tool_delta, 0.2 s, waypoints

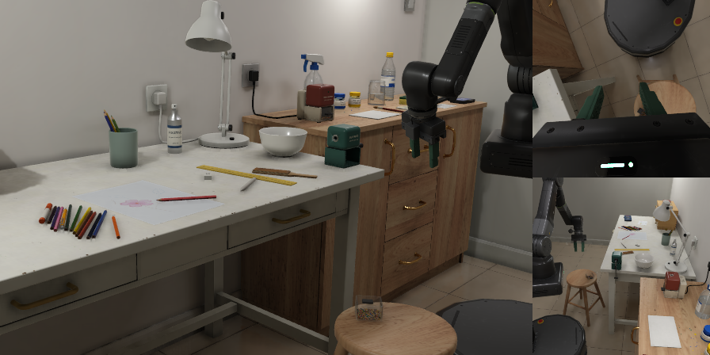R 413 352 1626, 20 92 33, 51 19 -84, 55. Camera 1185, 1 25 97, 100 -3 0

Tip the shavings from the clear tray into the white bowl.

R477512527487499526500
